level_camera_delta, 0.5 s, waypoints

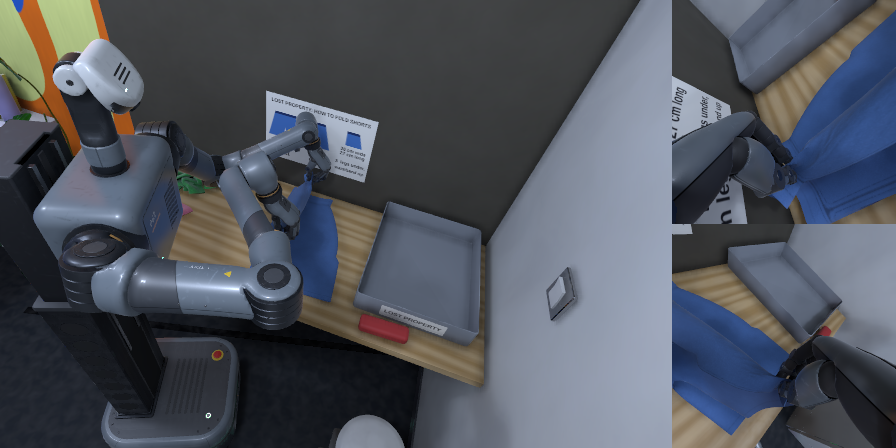R -66 721 716, -28 96 7, 96 28 -6, 0, tips 15 51 121, 25 66 124, 6 67 124, -14 63 121. L 24 830 1106, -27 96 9, -94 -28 19, 1, tips 17 -34 124, 24 -52 125, 6 -52 125, -13 -48 121. Base. Camera 954, 9 69 72, 99 -14 0

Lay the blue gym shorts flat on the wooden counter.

R586563480503510519500t507529482i498483494m500487495r500500500 L529529498508495517499t505459479i498526487m500511494r500500500 B500500500
